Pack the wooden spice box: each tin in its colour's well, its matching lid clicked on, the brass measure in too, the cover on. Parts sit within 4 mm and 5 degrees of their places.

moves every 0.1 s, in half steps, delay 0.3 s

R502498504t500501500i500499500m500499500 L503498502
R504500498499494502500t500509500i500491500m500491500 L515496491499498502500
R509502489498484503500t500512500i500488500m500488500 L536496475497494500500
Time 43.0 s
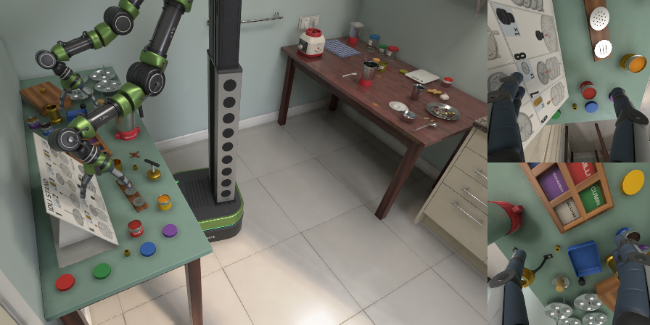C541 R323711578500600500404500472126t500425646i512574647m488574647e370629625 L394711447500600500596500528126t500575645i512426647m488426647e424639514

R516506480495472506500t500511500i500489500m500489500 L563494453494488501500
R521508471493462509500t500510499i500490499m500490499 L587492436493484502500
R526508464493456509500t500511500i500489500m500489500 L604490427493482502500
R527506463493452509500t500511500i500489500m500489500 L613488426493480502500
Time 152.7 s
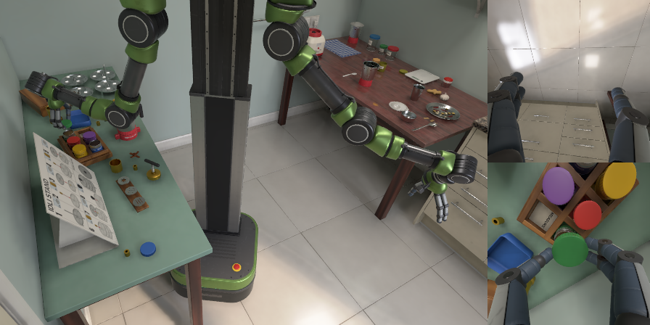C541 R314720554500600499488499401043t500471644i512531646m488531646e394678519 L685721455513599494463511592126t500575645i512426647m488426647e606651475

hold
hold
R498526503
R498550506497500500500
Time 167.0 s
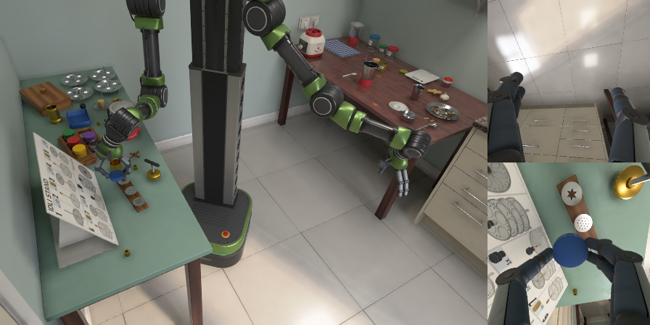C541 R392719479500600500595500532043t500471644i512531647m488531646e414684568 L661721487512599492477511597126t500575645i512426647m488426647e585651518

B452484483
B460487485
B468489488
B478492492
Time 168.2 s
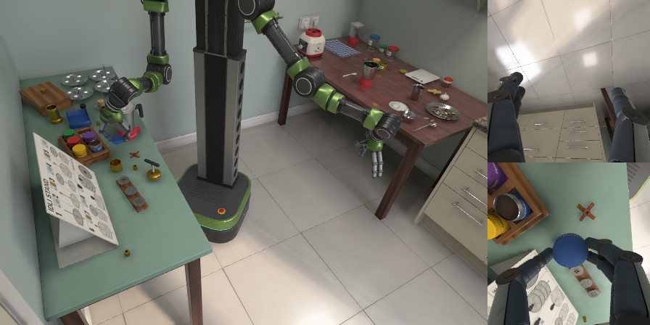C541 R379719529500600500598500522043t500471644i512531647m488531646e410684616 L647722510511599491487511599126t500575645i512426647m488426647e575651549

hold
hold
R475502509500504500500 L499498502
R448504517500508500500
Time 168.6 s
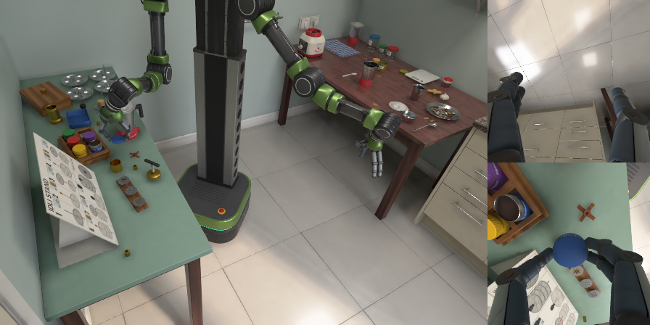C541 R378719530500600500598500522043t500471644i512531647m488531646e410684616 L647721511511599491487511599126t500575645i512426647m488426647e575651550

R414508531500514500500
R392510537500516500500
R378508541500518500500
R378504538500518500500
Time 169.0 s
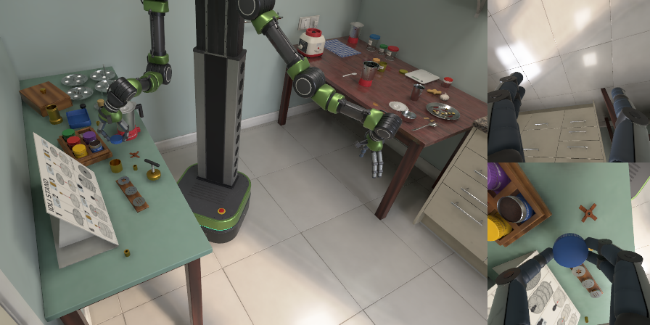C541 R376719530500600500598500520043t500471644i512531647m488531646e409684616 L647722510511599491487511599126t500575645i512426647m488426647e575651550

R396508535500516500500t500525492i500475492
R420514526499514502500
R452514518
hold
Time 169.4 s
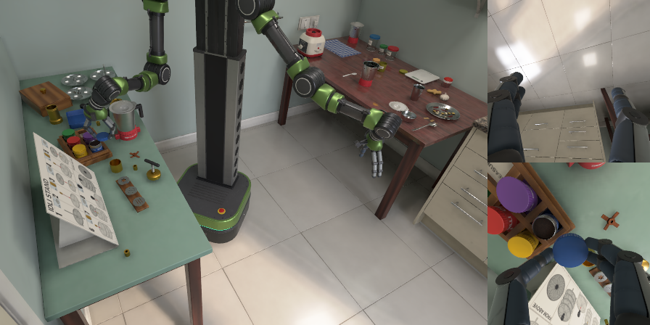C541 R358720536501600500599499511043t500471644i512531647m488531646e407684616 L647721511511599491487511599126t500575645i512426647m488426647e575651550

hold
R498500503502500501500
hold
hold
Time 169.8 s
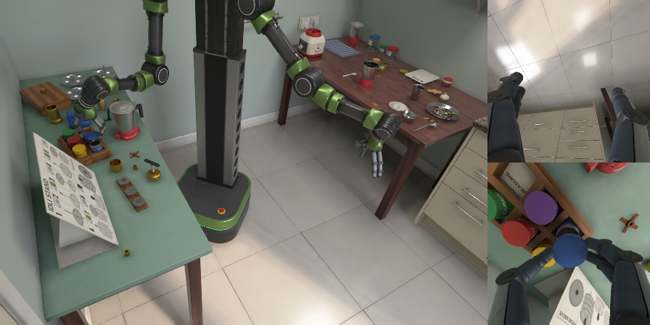C541 R348722539500600499600500505043t500470645i512531646m488531646e405684615 L647721510511599491487511599126t500575645i512426647m488426647e575651550

R498524503503500500500
R496548505504500498500
R496562505505500497500
R496560505504500498500
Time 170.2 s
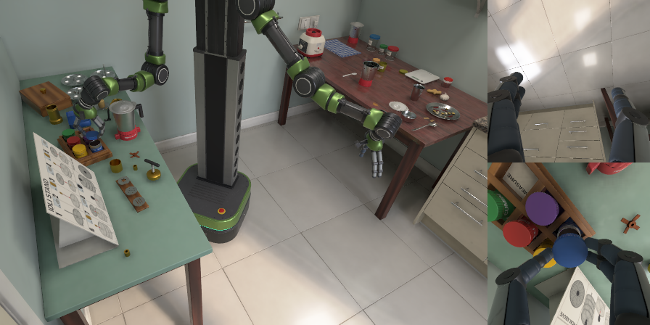C541 R348722539500600500600500505043t500470645i512531646m488531646e405684615 L647721510511599491487511599126t500575645i512426647m488426647e575651550

R498540503
hold
hold
hold
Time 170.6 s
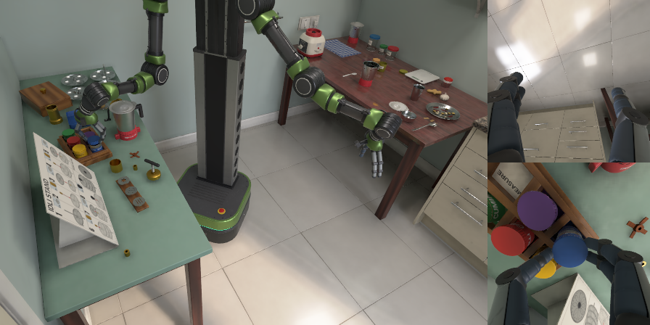C541 R348730540501600503600499505043t500470645i512531646m488531646e405684615 L647721510511599491487511599126t500575645i512426647m488426647e575651550

hold
R499510502
R499518502
R499526502
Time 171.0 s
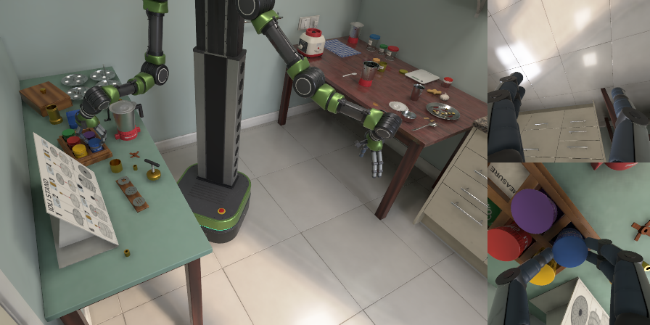C541 R347733540501600503600499505043t500470645i512531646m488531646e405684615 L647722510511599491487511599126t500575645i512426647m488426647e575651550

R499526504
R499528504
R499524504t500527490i500477494m500478494
R498510503
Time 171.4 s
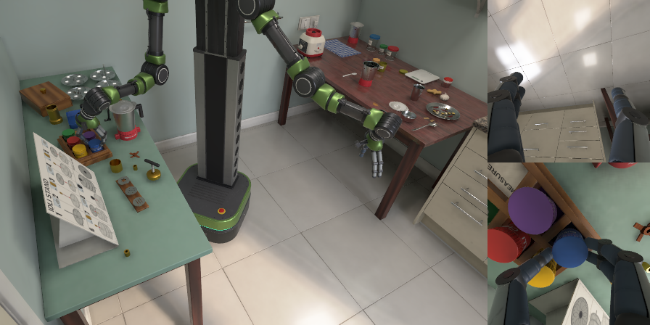C541 R347735540501600503600499505043t500470645i512531646m488530646e405684615 L647722511511599491487511599126t500575645i512426647m488426647e575651550

R498494503
R498480503
R498470503
R499470504
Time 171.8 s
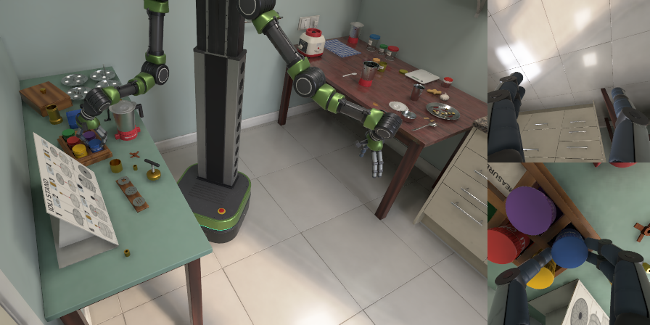C541 R348735540501600503600499505043t500470644i512530646m488530646e405684615 L647722511511599491487511599126t500575645i512426647m488426647e575651550

hold
hold
hold
hold
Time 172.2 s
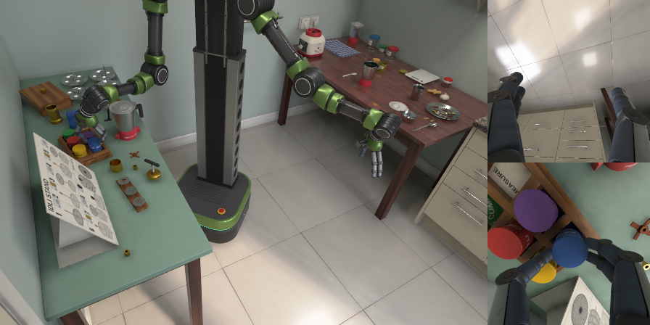C541 R347732540501600503600499505043t500470644i512531646m488530646e405684615 L647721510511599491487511599126t500575645i512426647m488426647e575651550

hold
hold
hold
R500506503
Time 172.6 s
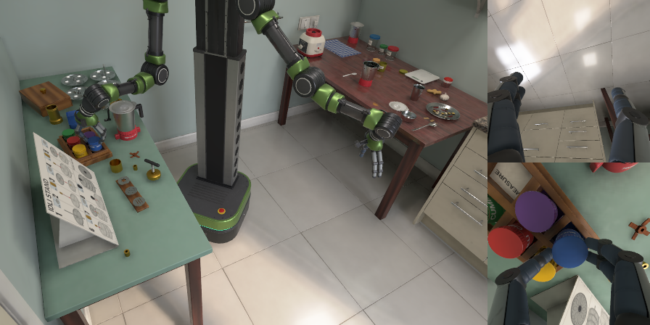C541 R347731540501600503600499505043t500470644i512531646m488530646e405684615 L647721510511599491487511599126t500575645i512426647m488426647e575651550

R500514503
R502522501
R500524500
R499518502
R499510502
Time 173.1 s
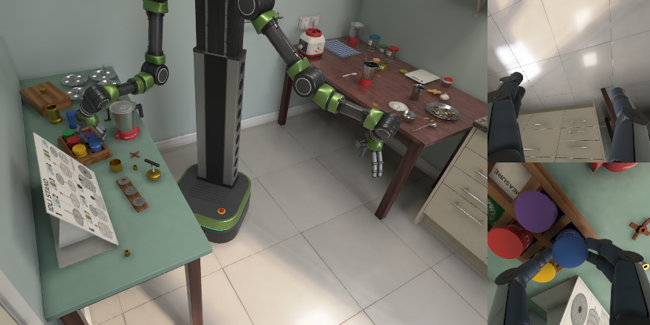C541 R348732540501600503600499505043t500470644i512531646m488530646e405684615 L647721511511599491487511599126t500575645i512426647m488426647e575651550

hold
hold
Rt500520494i500482496m500483496
Rt500507498i500494499m500494499
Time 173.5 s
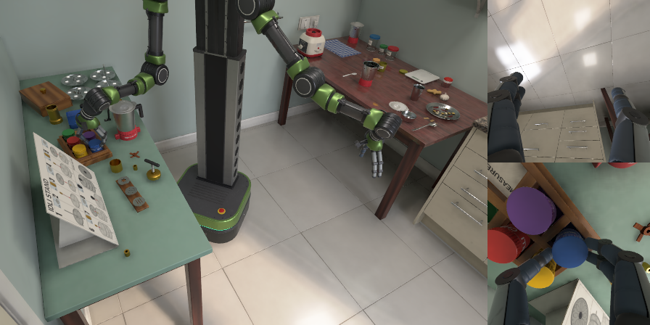C541 R348735540501600503600499505043t500470644i512531646m488530646e405684615 L647721510511599491487511599126t500575645i512426647m488426647e575651550

Rt500499500i500501500m500501500
Rt500498500i500502500m500502500
Rt500498500i500503500m500503500
Rt500497500i500504500m500504500
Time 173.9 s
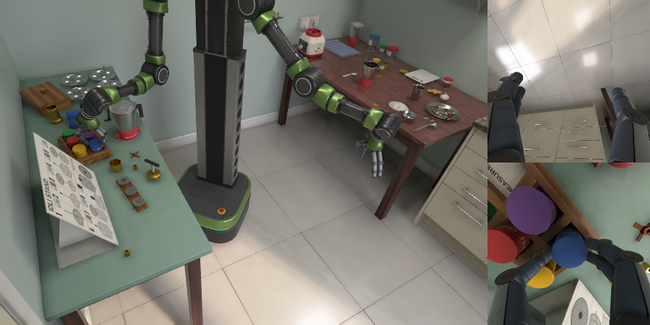C541 R348735540501600503600499505044t500469644i512531646m488530646e405684615 L647721510511599491487511599126t500575645i512426647m488426647e575651550

Rt500495500i500505500m500505500
Rt500495501
hold
hold
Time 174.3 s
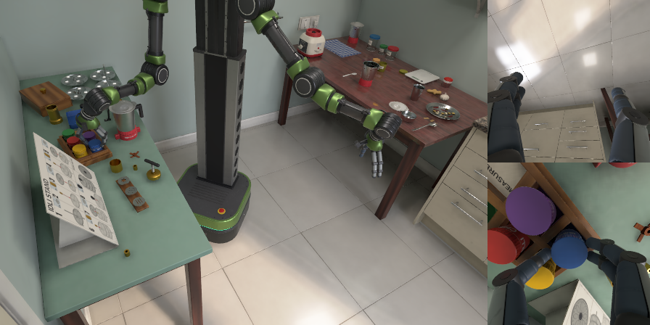C541 R348735540501600503600499505051t500465644i512535646m488534646e405684615 L647721510511599491487511599126t500575645i512426647m488426647e575651550

R499496502
R499474502
R504450498500502500500
R530440478498508499500
R560448453497514500500
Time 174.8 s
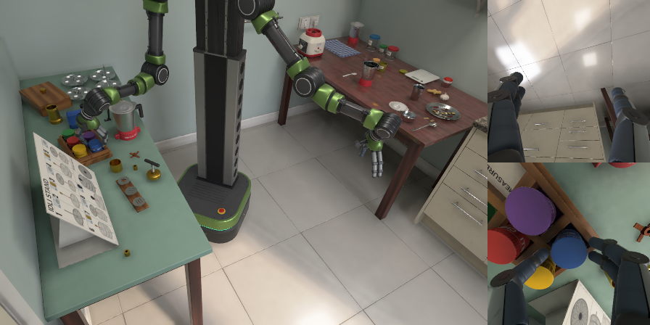C541 R348735540501600503600499505059t500461645i512537646m488537646e405684615 L647721510511599491487511599126t500575645i512426647m488426647e575651550

R585472432497518500500
R598494422497520500500
R600510419497520500500
R599516420497518500500
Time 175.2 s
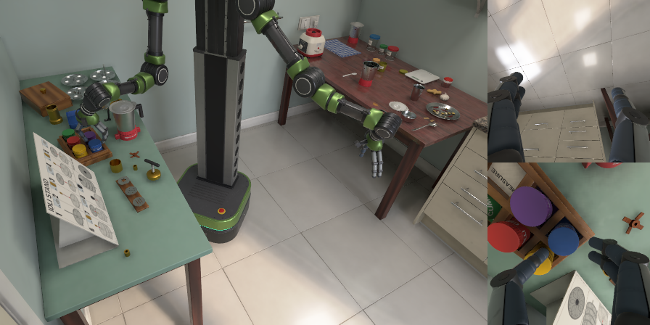C541 R351727537501600502600499502059t500461645i512537646m488537646e405684613 L647721511511599491487511599126t500575645i512426647m488426647e575651550

R582522435497516500500
R563528453497514500500
R537522473
hold
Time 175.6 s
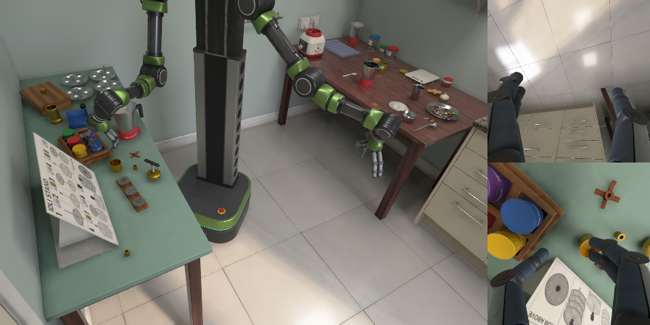C541 R367727524500600501600500491059t500461645i512537646m488537646e406682605 L647722510511599491487511599126t500575645i512426647m488426647e575651550

R504504498
hold
hold
hold
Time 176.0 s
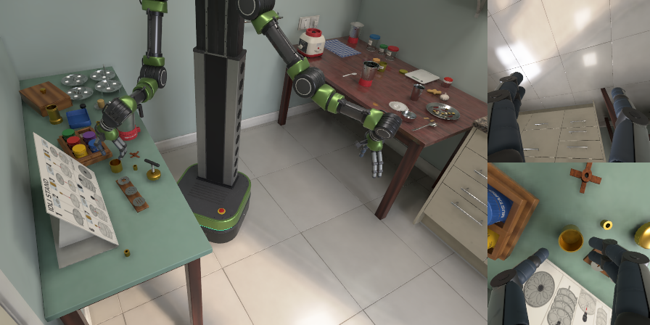C541 R375731517500600500599500485059t500461645i512537646m488537646e407681599 L647722510511599491487511599126t500575645i512426647m488426647e575651550

R500528503
R500554503
R500570503
R500564503
R500542503
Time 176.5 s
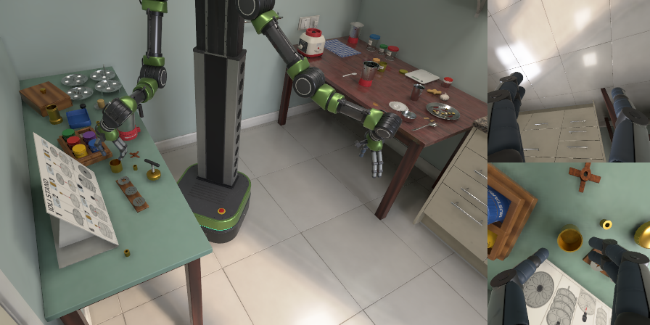C541 R375732517500600500599500485059t500461645i512537646m488537646e407681599 L647722510511599491487511599126t500575645i512426647m488426647e575651550

R500522503
hold
hold
hold
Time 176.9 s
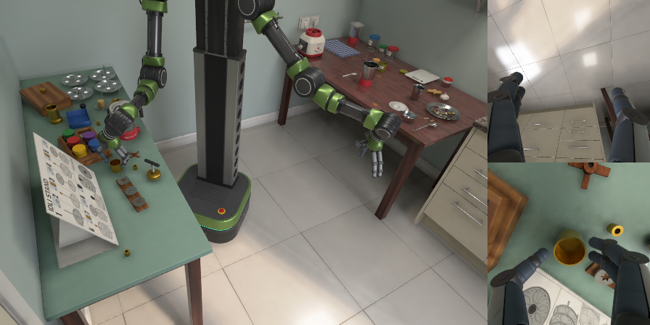C541 R376742517500600500599500485059t500461645i512537646m488537646e407681599 L647721510511599491487511599126t500575645i512426647m488426647e575651550

Rt500504500i500496500m500496500
Rt500512500i500488500m500489500
Rt500509500i500492500m500493500
Rt500506499i500496500
Rt500512496i500491498m500490498
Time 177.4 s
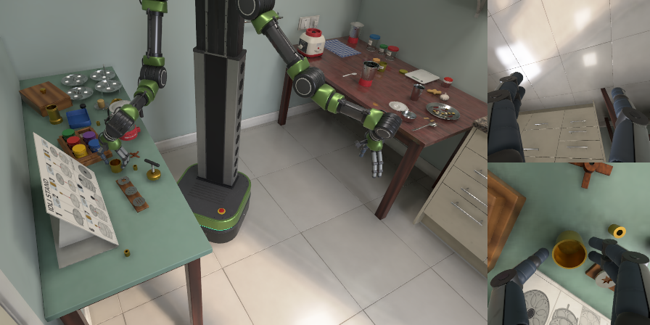C541 R376743517500600500599500485058t500462645i512537646m488536646e407681599 L647722510511599491487511599126t500575645i512426647m488426647e575651550

Rt500520493i500485496m500484496
R498494503t500520494i500484496m500483496
R493472509i500483495m500482495
R485446519500498500500i500483496
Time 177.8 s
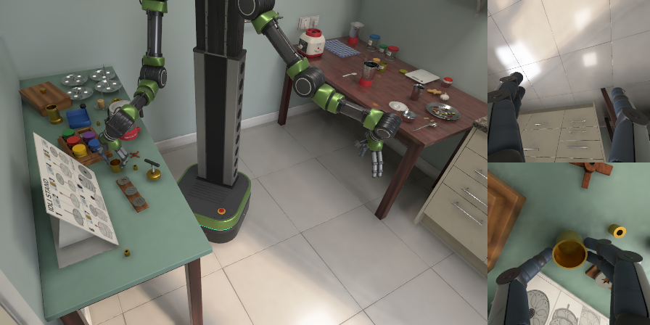C541 R376743517500600500599500485042t500470645i512530646m488530646e407681599 L647722510511599491487511599126t500575645i512426647m488426647e575651550

R469420539500496500500
R451406558500494500500
R435404576500494500500
R424410585500492500500
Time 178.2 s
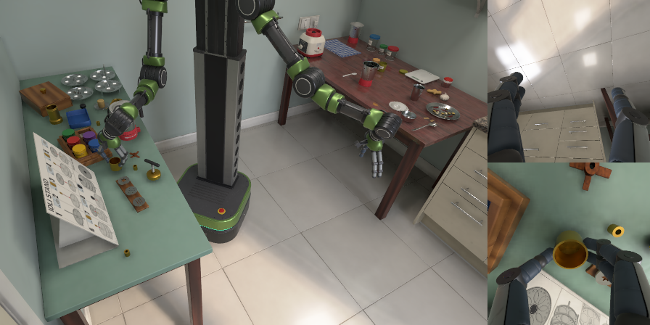C541 R375740518500600500599500485040t500472644i512529646m488529646e407681601 L647722510511599491487511599126t500575645i512426647m488426647e575651550

R415426594500492500500
R407446597500492500500
R399468598502492501500
R394486597502494501500
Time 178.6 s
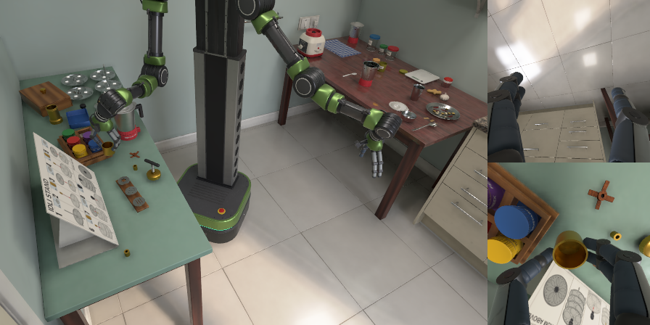C541 R366725528500600500599500489040t500472644i512529646m488529646e406683608 L647721511511599491487511599126t500575645i512426647m488426647e575651550

R392498601502494501500
R392502601500494500500
R392502601500492500500
R394504597499492502500
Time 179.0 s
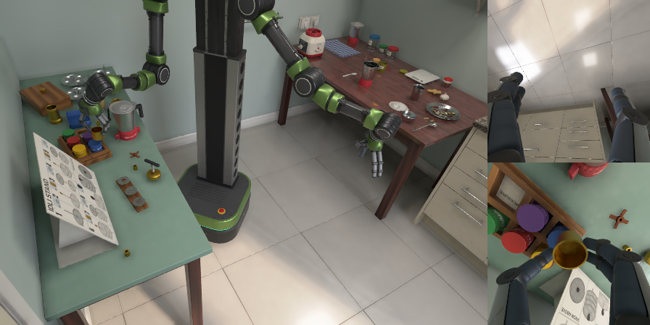C541 R351719543500600500600500493040t500472644i512529646m488529646e406684617 L647721510511599491487511599126t500575645i512426647m488426647e575651550

R411514583500492503500
R431522565500492503500
R458520540
hold
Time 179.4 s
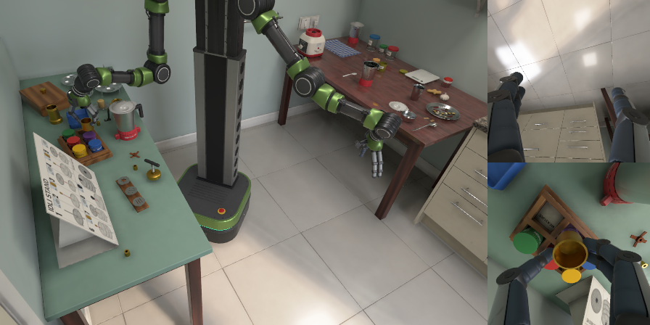C541 R334719559501600500600499497040t500472644i512529646m488529646e406685621 L647721511511599491487511599126t500575645i512426647m488426647e575651550

hold
hold
R499500502
hold
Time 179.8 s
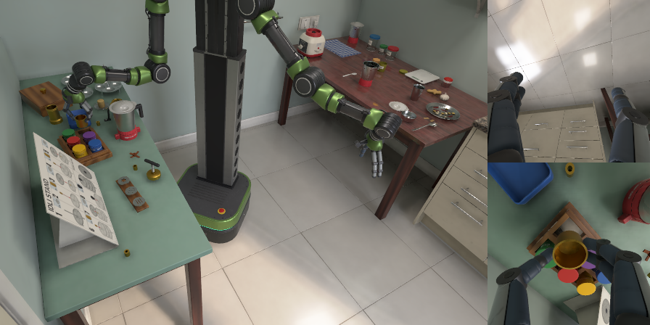C541 R325722567500600500600500501040t500472644i512528646m488529646e406685623 L647721511511599491487511599126t500575645i512426647m488426647e575651550

hold
R499526502500500497500
R500552503501500496500
R500572503
R500574503501500496500
R499564502
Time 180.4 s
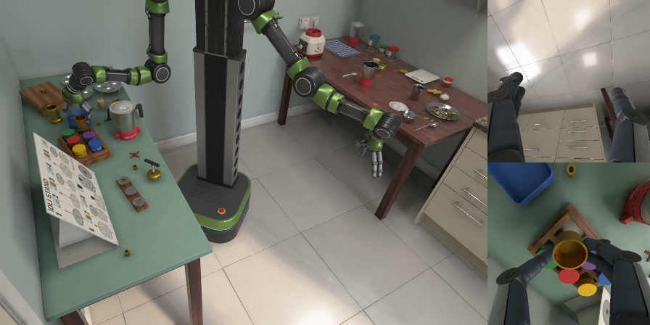C541 R325723567500600500600500501040t500472644i512528646m488529646e406685623 L647721510511599491487511599126t500575645i512426647m488426647e575651550

R499550502
R499532502
hold
hold
